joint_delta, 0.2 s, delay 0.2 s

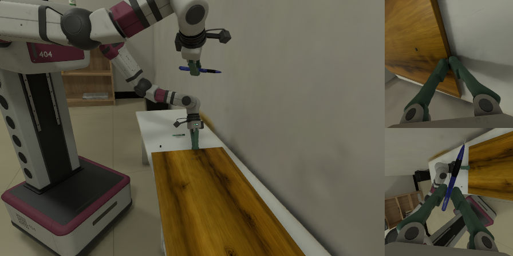R joints 87 -6 41 60 -100 34, 542 135 415, -18 68 -71, 18 -68 -71, 10. L joints 19 23 69 46 -72 34, 494 313 26, 31 -36 -88, -57 67 -48, 3. Torso joints 484. Camera 798 -448 510, -36 83 -43, 90 43 7

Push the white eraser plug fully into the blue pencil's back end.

R500500500500500500491 L456536642541452437497
